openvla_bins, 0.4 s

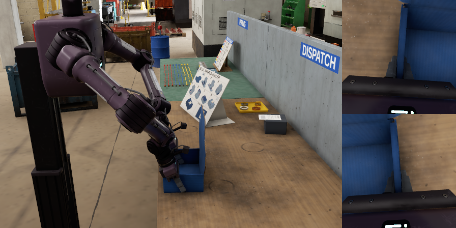R 45 288 1386, 45 84 29, -1 33 -95, 9. L 46 210 1602, 46 83 30, -2 35 -94, 9. Base. Camera 759, -4 -94 -34

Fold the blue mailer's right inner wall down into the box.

128 116 124 132 122 141 70 128 116 123 125 124 141 70 128 128 128
